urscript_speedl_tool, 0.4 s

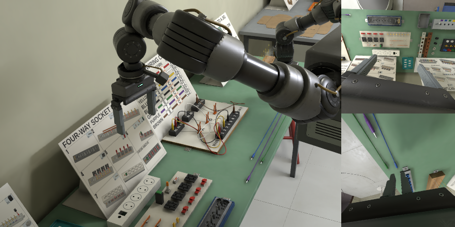R 503 898 1869, 18 91 38, -85 -4 52, 15. L -116 568 984, 0 100 0, -62 0 -78, 110. Base. Camera 998, -2 49 87, 100 5 0

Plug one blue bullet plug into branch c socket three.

speedl(in_tool([-0.029, -0.009, 0.052, 0.03, -0.11, -0.17]), a=5) # right
rq_move(221) # right
speedl(in_tool([0.000, 0.000, 0.000, 0.00, 0.00, 0.00]), a=5) # left
rq_move(0) # left
set_base([0.000, 0.000, 0.000])
